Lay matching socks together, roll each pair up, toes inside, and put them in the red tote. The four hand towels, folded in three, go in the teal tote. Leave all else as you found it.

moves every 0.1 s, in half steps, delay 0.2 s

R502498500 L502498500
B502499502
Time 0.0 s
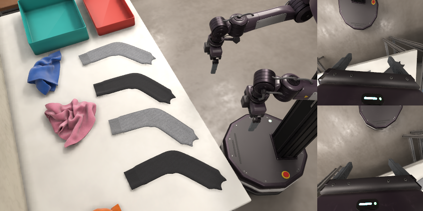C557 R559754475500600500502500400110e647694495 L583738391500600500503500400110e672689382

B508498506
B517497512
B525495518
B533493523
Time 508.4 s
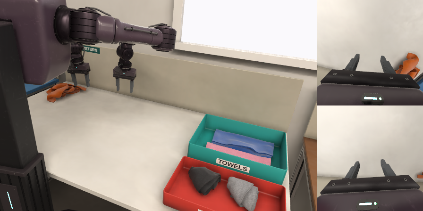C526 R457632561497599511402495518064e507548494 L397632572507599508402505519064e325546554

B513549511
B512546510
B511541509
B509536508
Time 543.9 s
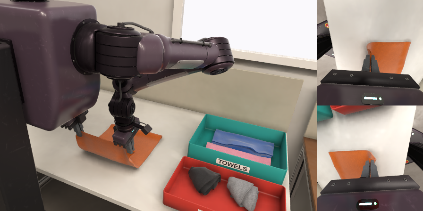C526 R480642438510596524460526412003e541544423 L427642463511597524541474588003e392536504

hold
hold
R497498495
R499496498 L499496498
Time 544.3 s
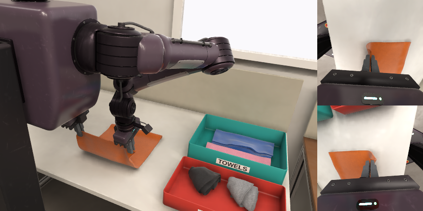C526 R480642439510597524459526412003e541544422 L427642464510597524540474588003e392535504

R503482508503500498500 L502482506503500498500
R505464518508500497500 L505466518508500497500
R509446530513500494500 L509448530513500494500
R515434538516500491500e493450517 L513434540514500492500
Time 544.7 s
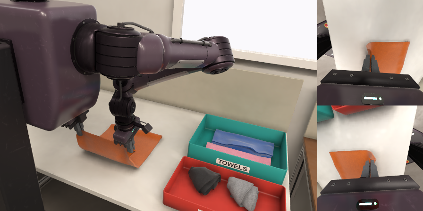C526 R480641440511596525459527413003e541543423 L427640464511596525540473587003e392534504

R517428545516500491500e489428522 L517430545517500493500
R519428548515500490500e479410522 L519430548519500492500
R523430550517500490500e483414510 L521430551520500491500e492426486
R525430553522500489500e485416496 L525430556520500491500e495418479
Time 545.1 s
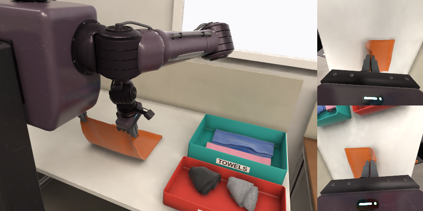C526 R484625449516592536462540417003e538527427 L431625474516592536539460583003e389521503

R528430556522500489500e488426489 L528430556522500489500e485436482
R529430562522500489500e497444478 L530430560522500489500e474454487
R529432565522500489500 L531432564522500489500e469462487
R531432564522500489500 L530432567524500488500
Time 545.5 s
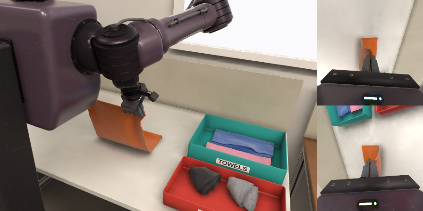C526 R489612460522585548465553423003e536514426 L436612485522585548536447577003e388509500

R531434564522500489500 L531434564522500489500
R529438562520502491500 L529438562519500492500
R528438561515502494500 L528438561514500492500
R528438561513500494500e511484468 L528438561513500494500
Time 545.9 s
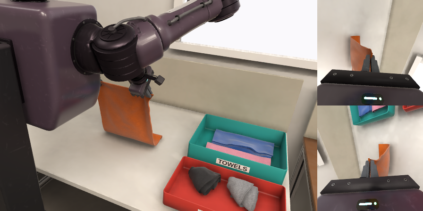C526 R496597475528574561469567432003e537507419 L443597500528574561531433567003e381501497

R528440561511498495500e508486470 L528440561511500495500
R527444559511500495500 L528444561511500495500
R527450559511500495500 L529450558511500495500e482494495
R528458556511500495500e510514493 L528458556511500495500e487506502
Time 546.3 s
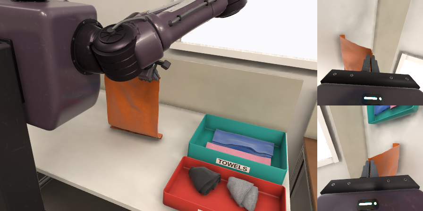C526 R503583491531566568472575440003e540503412 L450583516531566568528425560003e371498495

R526466555509500496500e510516498 L525466556509500496500
R525474553506500498500e504510502 L524474552507500495500
R523476550506500498500e499504506 L523478550
R522478548e499504508 L522480548503500498500
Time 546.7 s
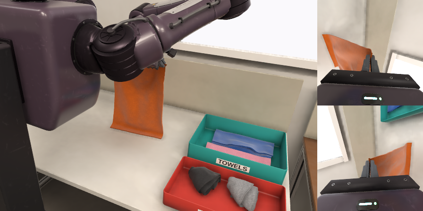C526 R509575503533561572475579445003e541504411 L456575527533561572526421555003e369498495

R522480548503500498500e498504511 L522480548503500498500
R522484545503500498500e495504513 L521484547503500498500
R521486544504500499500e495506513 L521486544504500499500
R520488542504500499500e496508515 L520490542504500499500
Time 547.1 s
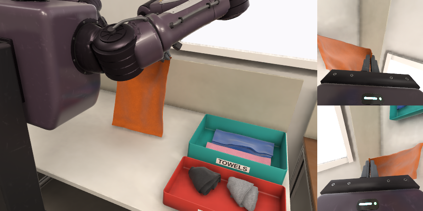C526 R514571514534559573475581447003e540505413 L461571539534559573525419554003e369499496

R516492533503500498500e496506515 L516492533503500498500
R509496520503500498500e495504513 L509496520
R503498508 L503498508
L499496498502500499500
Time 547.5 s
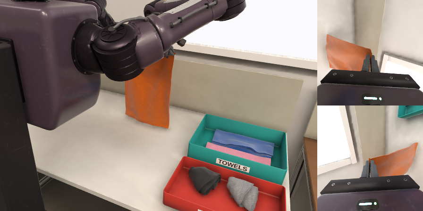C526 R519569524535557575476582448003e539506416 L466569549534557575524418552003e371500497

hold
hold
hold
hold
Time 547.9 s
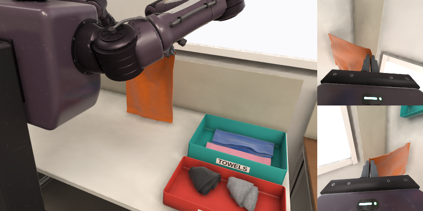C526 R519569525535556575477583449003e539506416 L466569550535557575524418551003e372501497

L499500498
R498498497 L498500497
L498498497502500499500
L498498497
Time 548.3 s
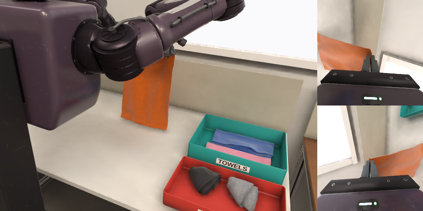C526 R519569525535556575476583449003e539506416 L466569550535557575524418551003e372501497

hold
hold
hold
hold
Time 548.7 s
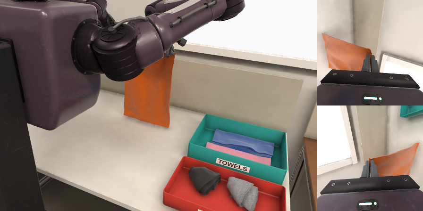C526 R519569525535556575477583449003e539506416 L466569550535556575523417551003e372501497

hold
hold
hold
hold
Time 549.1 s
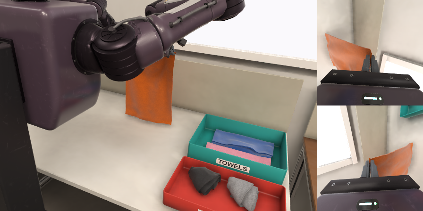C526 R519569525535556575476583449003e539506416 L466569550535556575523417551003e372501497

hold
hold
hold
hold
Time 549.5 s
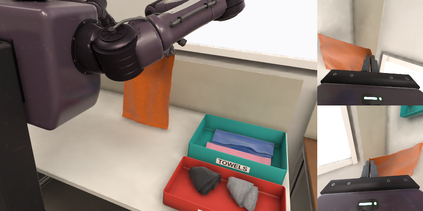C526 R519569525535556575476583449003e539506416 L466569550535556575523417551003e372501497

hold
hold
hold
hold
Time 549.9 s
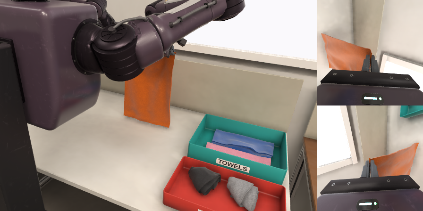C526 R519569525535556575476583449003e539506416 L466569550535556575523417551003e372501497

hold
hold
hold
hold
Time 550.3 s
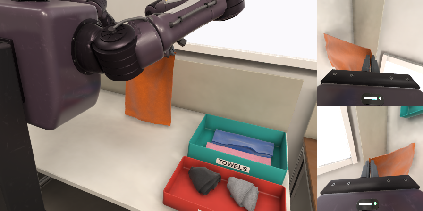C526 R519569525535556575476583449003e539506416 L466569550535556575523417551003e372501497

hold
hold
hold
hold
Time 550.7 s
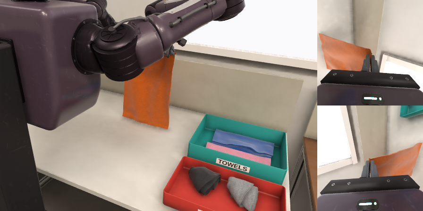C526 R519569525535556575476583449003e539506416 L466569550535556575523417551003e372501497

hold
hold
hold
hold
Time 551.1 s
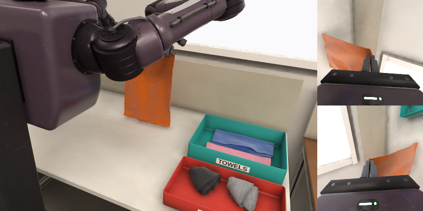C526 R519569525535556575476583449003e539506416 L466569550535556575523417551003e372501497

hold
hold
hold
hold
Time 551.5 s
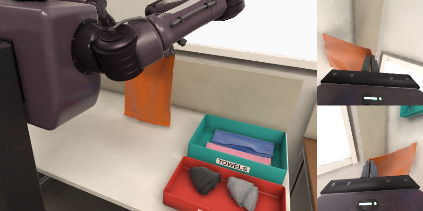C526 R519569525535556575476583449003e539506416 L466569550535556575523417551003e372501497

hold
hold
hold
hold
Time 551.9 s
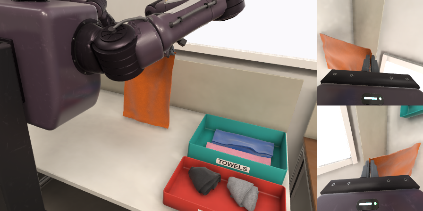C526 R519569525535556575476583449003e539506416 L466569550535556575523417551003e372501497

hold
hold
hold
hold
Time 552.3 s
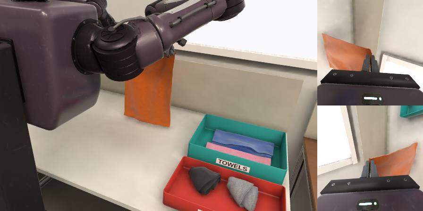C526 R519569525535556575476583449003e539506416 L466569550535556575523417551003e372501497

hold
hold
hold
hold
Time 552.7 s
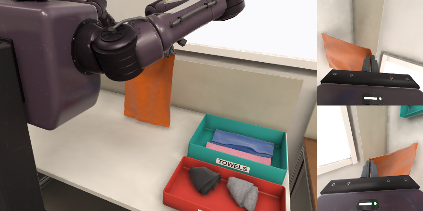C526 R519569525535556575476583449003e539506416 L466569550535556575523417551003e372501497

hold
hold
R494502487 L494502487
R488508476 L488508476
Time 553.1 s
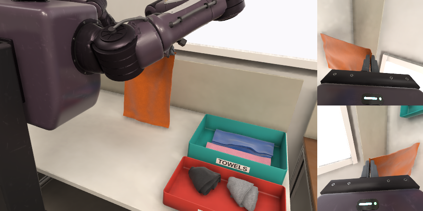C526 R519569525535556575476583449003e539506416 L466569550535556575523417551003e372501497

R483514463 L482514464500500500500
R479520453498500501500 L476518456498500501500
R477524450 L475522451
R477526450498500501500e504502495 L476526448498500501500
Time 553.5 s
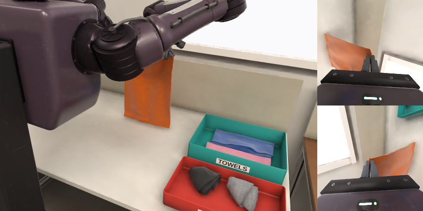C526 R517571521535556575477583449003e540506415 L464571546535556575523417551003e370501497

R476530448497500502500 L473530448497500502500
R473530448494500502500 L473532448495500503500e506500501
R472532446494500502500 L475532447495500503500
R474534445494500502500 L474532445495500503500
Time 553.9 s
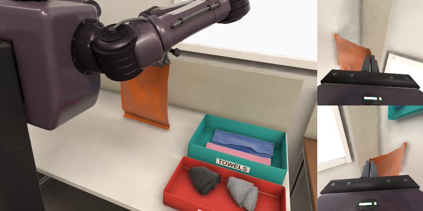C526 R512577510534558574475581447003e541507412 L459577535534558574525419553003e369502497

R476536446494500502500 L474536445492498503500
R475538447492500503500e497506510 L474538445492498503500
R474540445493500505500e494502512 L474540445493500505500
R474540445492500503500e496508515 L473542448493500505500
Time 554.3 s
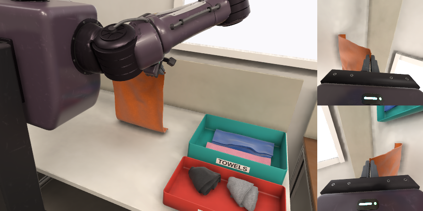C526 R507585498532562571474578443003e542509413 L454585523533562571526422557003e371503498

R473542448492500503500e495514521 L473542448492500503500
R476544448492502503500 L475544447492500503500
R475546447491502504500 L475546447492500506500e533514506
R473546448489500505500 L473546448490500507500e532514504
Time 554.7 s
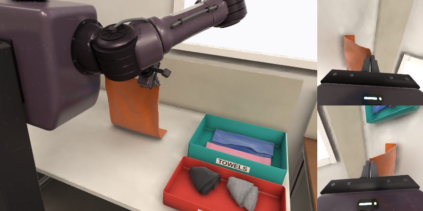C526 R501594487530567568472574439003e541510416 L448594512531567567528426561003e376505499

R475546447489500505500 L475546447489500505500e531512503
R475548447489500505500 L475548447487500506500e541500496
R474548450487500506500 L476550448487500506500e539506497
R474548450486500505500 L476548448487500506500e531522503
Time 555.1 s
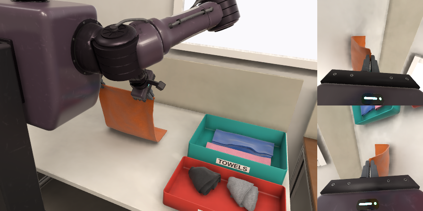C526 R496604476528573563469569434003e538514422 L443604500529572562531431566003e384508500

R475548451486500505500 L474548450487500506500e525530504
R477546453487500506500 L474546452487500506500
R475546451487500506500 L477546453487500506500
R475546451485500506500 L478546452486500508500
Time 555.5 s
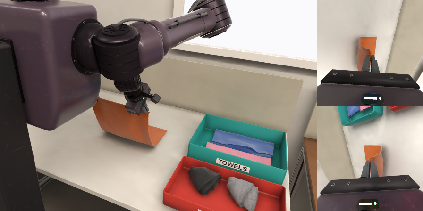C526 R492615465525579556467561428003e536520428 L438615490525579555534439572003e393512500

R477544453485500506500 L477544453485500506500
R477544453486500508500 L477542453485500506500
R478542455484500509500e505524497 L478542455484500509500e489542512
R480540458483500507500 L480542458484500509500
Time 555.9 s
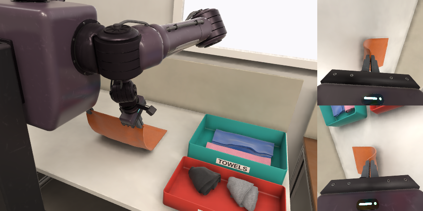C526 R486627454521586546464550422003e534530432 L433627478521586546536450578003e398522501

R480538461483500507500 L480538461485498506500
R479536463484500509500 L481536462485500506500
R483532465484500509500e519528475 L483534465484500509500
R485530469486500508500e524538468 L485530469484500509500e469530507
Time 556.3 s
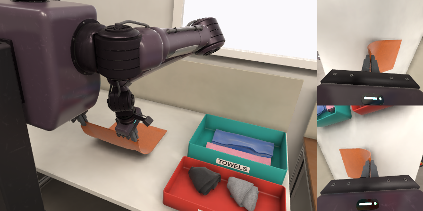C526 R483635446517592536462540417003e534534432 L429635471517591537538460583003e397529502

R488524476487500506500e519536472 L489522474487500506500e461532510
R491514484491500504500e514526478 L492516481491500504500e467526509
R494506492 L494508492494500502500e479508505
R497502495 Le488498501
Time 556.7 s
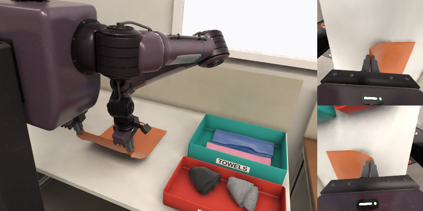C526 R480642440512596526460529413003e538541427 L426642464512596526540471587003e392536504

L498498497
hold
hold
hold
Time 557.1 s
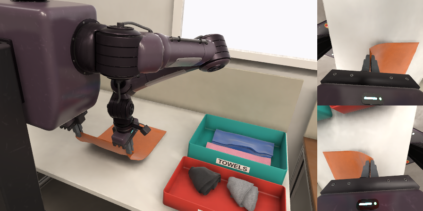C526 R479643439511596524459527413003e539543426 L426643463511596524540474588003e390537504

R504494509494500502500 L502496510495500503500
R511490522486500505500 L508492521487500506500
R515490536480500509500 L515490536480498509500
R519490545476500512500 L521490544476498512500
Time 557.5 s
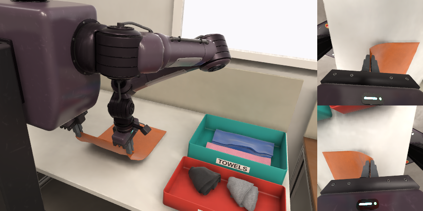C526 R480642440510597521459524412003e540541424 L427642465509597521541477588003e386535505

R520492549475498513500 L523492547474500511500
R522496548472498512500 L523496547474500511500
R522504548472500512500e489488520 L521504547474500511500
R520510549475500513500 L519512548474498511500e516500498
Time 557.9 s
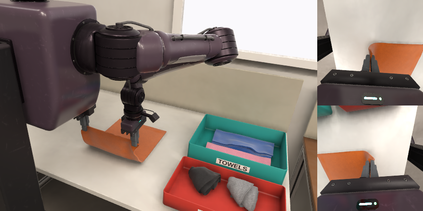C526 R484641449503600506459507409003e542537421 L431641473502600506542494591003e378531505

R521516547475500513500 L519518545475498513500e530506501
R521524544475500510500 L521522544476500512500
R520530542481500508500 L519528541481500508500
R519530541487498506500 L516532540487498506500
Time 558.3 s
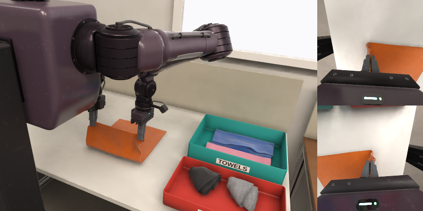C526 R489643460493599485460484410003e539536427 L435643484493599486540516590003e381531505

R518534539492498503500 L515536538492498503500
R515540536 L514540534497500502500
R514542530500500500500 L511540529498500501500
R512540524 L510540525
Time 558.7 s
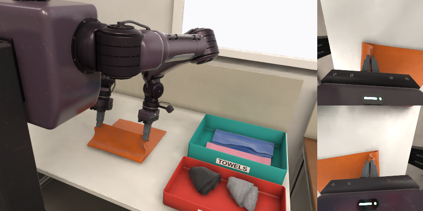C526 R493650470489596474461472412003e531541435 L440651494489596475539528588003e388537504

R508540519502500499500 L509540520502500499500e519540489
R506536515503500498500 L506536515504500499500e516542491
R504528509503500498500 L502528510504500499500e513524491
R502520503 L501518504503500498500
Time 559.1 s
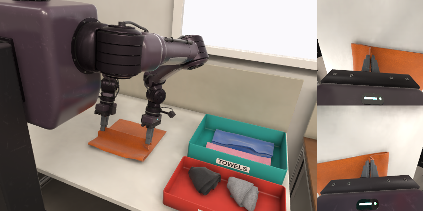C526 R496661477489596474461472412003e524549440 L442661500489596474539528588003e395547502

R500510500502500499500 L500510500
hold
hold
R500498497
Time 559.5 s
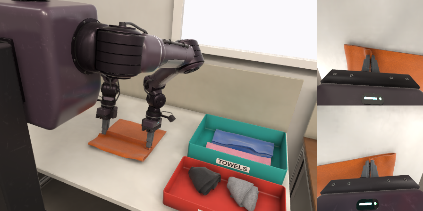C526 R496665478490596476461474412003e523550440 L443665502490597476539526588003e395548501

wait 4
R500498497
L499498498
hold
R499498496
R499498496500500500527 L499498498500500500527
hold
hold
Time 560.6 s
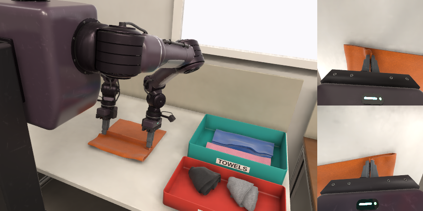C526 R497665478490597476461474412003e523550440 L443665502490597476539526588003e395548501

hold
hold
hold
hold
